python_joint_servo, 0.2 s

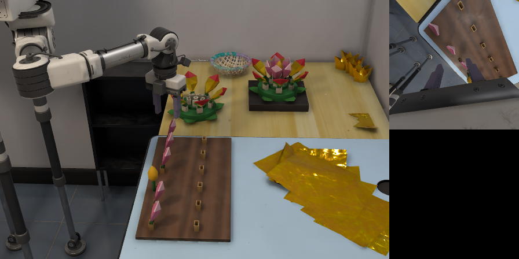R joints 69 96 -86 117 97 -91 -23, 664 -81 185, 0 -2 -100, 95 -32 0, 55. Torso joints 606. Base. Camera 999 -1337 942, -17 83 -54, 98 18 -3
arm.servo_j([1.209, 1.684, -1.504, 2.046, 1.692, -1.597, -0.400])
arm.gripper.move(0.055)
torso.move(0.606)
base.move(0.000, 0.000, 0.000)

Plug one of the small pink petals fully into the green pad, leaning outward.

arm.servo_j([1.301, 1.686, -1.525, 1.952, 1.684, -1.598, -0.251])
torso.move(0.607)
